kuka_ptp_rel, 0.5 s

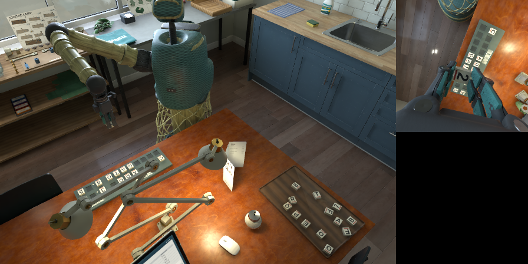R joints 140 43 52 112 -57 -79 90, 651 -192 350, 0 0 -100, 60 80 0, 35. Torso joints 573. Base. Camera 1568 507 1301, -69 -17 -71, -21 98 -3

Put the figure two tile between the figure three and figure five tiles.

PTP_REL {A1 -0.10, A2 -0.19, A3 -0.01, A4 -0.07, A5 0.03, A6 0.12, A7 0.05}
GRIP(21.5)
SET_base({forward 0.0, left 0.0, turn_left -4.67})
